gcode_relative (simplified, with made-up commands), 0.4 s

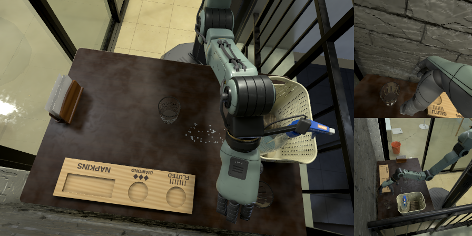R 521 599 896, -18 32 -93, 87 49 0, 100, tips 19 -3 148, 28 115 150, 5 115 150, -16 116 145. Base. Camera 678 474 1401, -28 -23 -93, -75 66 6

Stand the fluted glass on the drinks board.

G91 G1 X-47.8 Y28.7 Z-0.1 A-0.1 B-0.3 C3.3 S99.6
M100 (base) 12.1 -0.3 -3.2
